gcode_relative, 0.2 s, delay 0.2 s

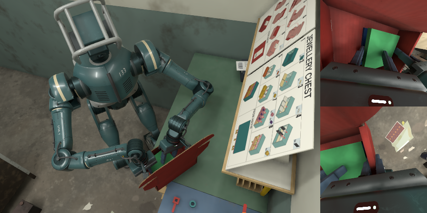R 495 -24 39, 19 3 -98, 14 -99 0, 12. L 474 88 46, 19 -38 -90, 12 -90 41, 51. Base. Camera 882 -35 1041, -56 18 -81, 44 89 -11

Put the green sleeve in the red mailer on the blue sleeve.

T1 G91 G1 X0.0 Y0.0 Z0.0 A0.0 B0.0 C0.0 S6.5
T2 G91 G1 X-0.2 Y0.6 Z0.3 A0.0 B0.0 C0.0 S49.6
